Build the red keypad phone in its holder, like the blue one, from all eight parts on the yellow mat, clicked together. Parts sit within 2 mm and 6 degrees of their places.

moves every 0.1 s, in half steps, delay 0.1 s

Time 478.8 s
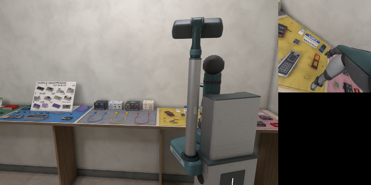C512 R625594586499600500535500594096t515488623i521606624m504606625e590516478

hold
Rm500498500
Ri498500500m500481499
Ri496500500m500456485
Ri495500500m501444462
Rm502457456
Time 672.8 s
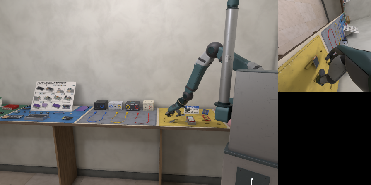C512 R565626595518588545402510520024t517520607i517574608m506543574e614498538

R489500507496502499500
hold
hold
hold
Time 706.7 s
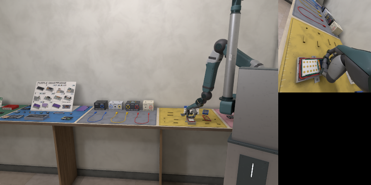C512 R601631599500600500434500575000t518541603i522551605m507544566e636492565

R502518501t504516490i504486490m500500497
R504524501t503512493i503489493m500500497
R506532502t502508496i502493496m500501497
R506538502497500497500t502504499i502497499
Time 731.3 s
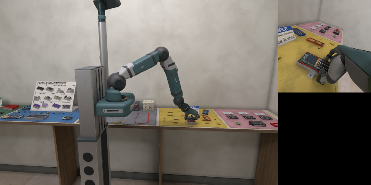C512 R599630588504591542599500489019t516522607i518569608m506544568e535504552

R497500497
hold
R500500497
R503500497
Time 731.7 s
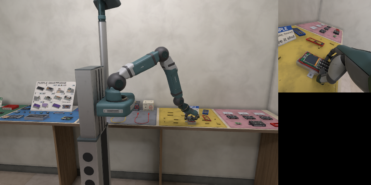C512 R599630588504591542599500489019t516522607i518569608m506544568e535504552

R502500499
R500500500
Ri500496498
Rt499502499m500500499
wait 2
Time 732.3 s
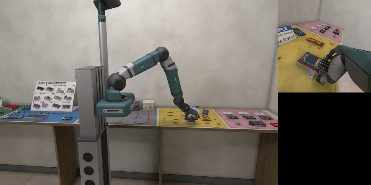C512 R599630588504591542599500489019t516522607i518569608m506544568e535504552

Ri501495498m500501499
Rm500501499
Rt500502499m500501498
hold
Ri500495498
hold
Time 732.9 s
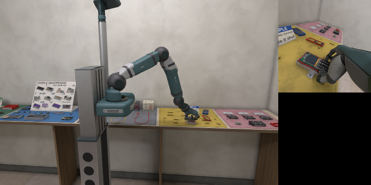C512 R599630588504591542599500489020t517522607i518569608m506545565e535504552

Ri500496499
Rt500501500i501499500
Rt500499500i501501500
Rt499496500i500503500
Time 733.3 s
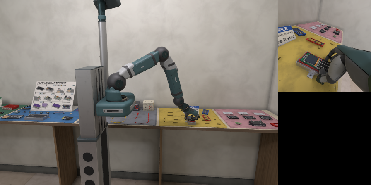C512 R599630588504591542599500489019t517522607i518569608m506545565e535504552

Rt499494500i499505500
hold
hold
Rt500501500i500502500
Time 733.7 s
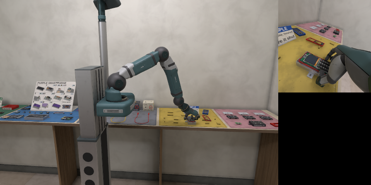C512 R599630588504591542599500489027t516517607i517574608m506545565e535504552

hold
R499492498i500502500m500500502
R499482496i499501499m500499505
R500474484499502498500m500499507
R496474471497502500500
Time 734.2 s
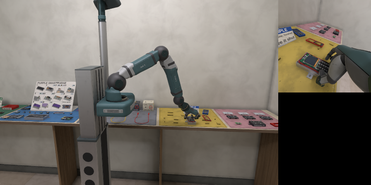C512 R599629588504591542599500489027t516518607i517575608m506544567e534502552

R496476459496502498500t500500499m500500504
R493480453494502500500i500499500m500500503
R494484460496502498500
R495488470496502498500
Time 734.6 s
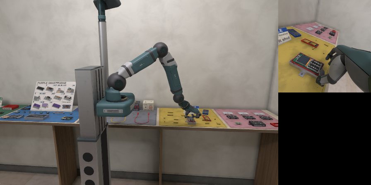C512 R598624579506592539599499487026t516519606i516575607m506544573e532497547

R498494483
hold
hold
hold
hold
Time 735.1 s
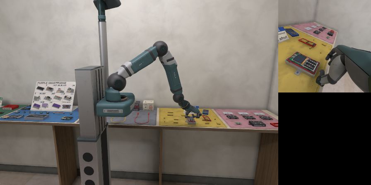C512 R598622576507592538599498487026t516519606i516575607m506544574e532495545

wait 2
R501506520501498502500t500501500i500498499
R504512539504498502500t500507499i501492498m500500498
R505516549506498500500t500502500i500497500m499500500
R505516546506498500500t501508498i501492498m500500498
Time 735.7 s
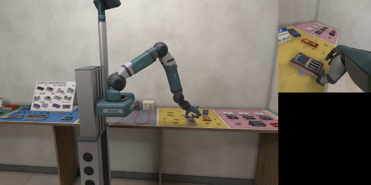C512 R598624580506592539599499488023t516520606i517572607m506544574e532497547

R502520536504498502500t500498501i499504501m500500501
R501522526
R499520511
R501514504
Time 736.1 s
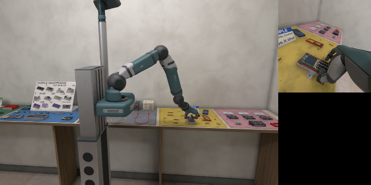C512 R599628588504591542599500489021t516522606i517572607m506544574e534501551

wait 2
R500500500
hold
Rt501505500i501495501
hold
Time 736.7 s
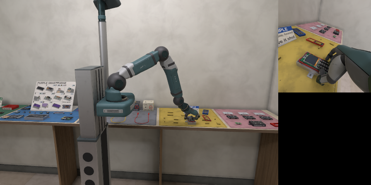C512 R599630588504591542599500489023t516521607i517573607m506544574e535503552

Ri501495500
Ri500495500
Rt500498499i500498499
Rt500501499i500496498m500500498
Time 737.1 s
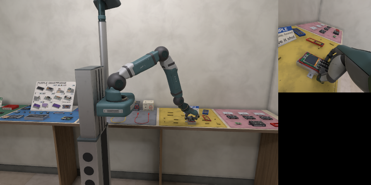C512 R599630588504591542599500489017t517524607i517569608m506544574e535503552

Rm500500497
Rt500504499i501496499m500500497
Rm500500497
Rm500500497
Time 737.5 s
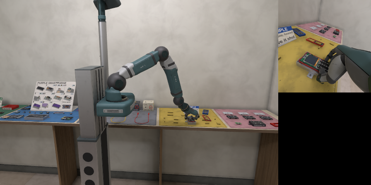C512 R599630588504591542599500489017t517524607i517568608m506544571e535503552

Rm500500497
Rm500500497
hold
Ri500495498m500500497
R500498500
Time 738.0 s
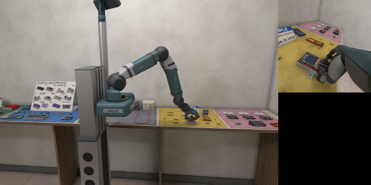C512 R599630588504591542599500489017t517524607i517568608m506544567e535503552

R500498497
R500500497
R500504500
R501504502
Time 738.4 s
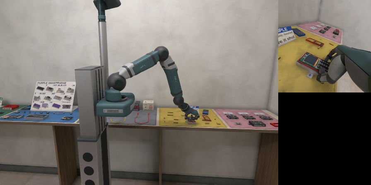C512 R599630588504591542599500489017t517524607i517568608m506544565e534503552

R501502502
hold
R498502501
R497502500
R497502497
R500502497
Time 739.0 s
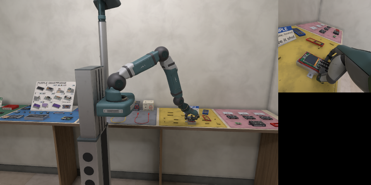C512 R599630588505591542599500489017t517524607i517568608m506544565e535503552

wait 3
R500502500
hold
hold
Rt499501499i500497499
Rt501500500i500499500
Rt500498500i500502500
Rt499495501i499505500
Rt498494500i499508500m500500502
Rt499496500i499508500m500500506
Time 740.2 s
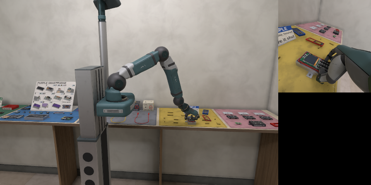C512 R599630588504591542599500489018t518523607i517569608m506544565e535503552

Rm500500506
Ri500501500m500500506
R500494500i500498500m500500504
R500486500m500500503
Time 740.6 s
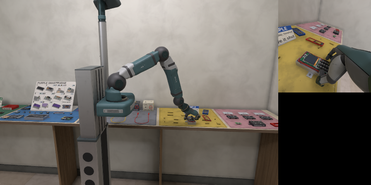C512 R599630588504591542599500489027t516518607i516577608m506544570e535503552

R499478490
R497476479497502500500
R497474466496502498500t500501500
R495476454495502497500
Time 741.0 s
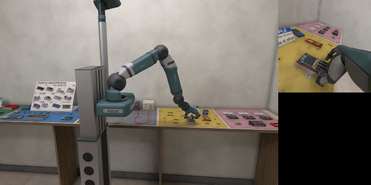C512 R599627587505591541599500489026t516518607i516575608m506543574e533500550

R495480454495502497500
R494488463
R497492479497500500500
R499496490
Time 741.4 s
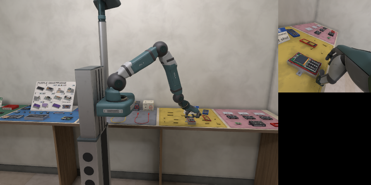C512 R598623577507592538599498487025t516519607i516575608m506544574e532495546

hold
hold
hold
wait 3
R516502510t499495501i499504501
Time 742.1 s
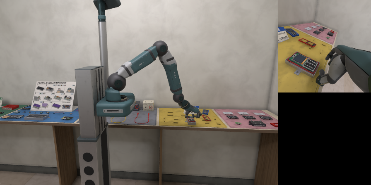C512 R598622576507592537599498487025t516519607i516575608m506544574e532495545

R537506521500500503500
R557508535t499496501
R571508545500498503500
R580510550500498503500i500501500
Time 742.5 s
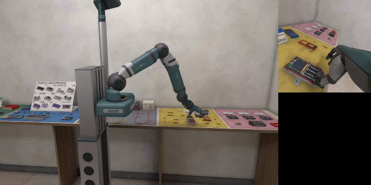C512 R606623581505592538599499488032t515514608i516579609m506544574e534498547

R583510553501498504500
R579510551501498504500
R572508546500498503500
R561508540
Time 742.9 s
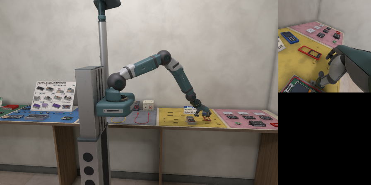C512 R622626592501593537599503489032t515514608i516579609m506544574e538509551

R547506533501498502500
R534504524
R523502514
R512500505
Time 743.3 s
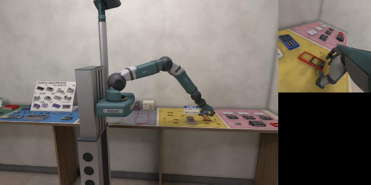C512 R631627598500593537599504490032t515514608i516579609m506544574e541519553

R504500502
hold
R500500500500500500500
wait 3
R507510518
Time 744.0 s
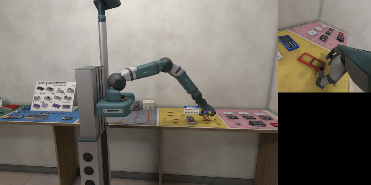C512 R632627599500593538599504490032t515514608i516579609m506544574e542521554

R513520536503498500500
R517528547504498502500
R517528547
R512528535
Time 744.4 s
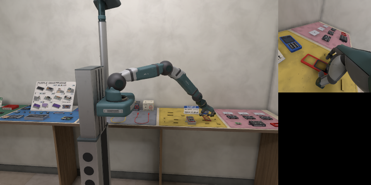C512 R635630605499592539599505491032t515514608i516579609m506544574e542527556

R507530523503500500500
R504526510
R501518504
R500508500
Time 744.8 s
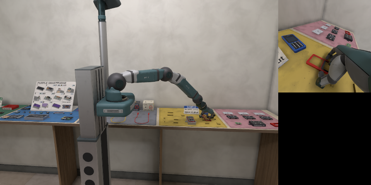C512 R636635610498592540599506492032t515514608i516579609m506544574e543537558

hold
hold
Rt501505498i500495499
hold
hold
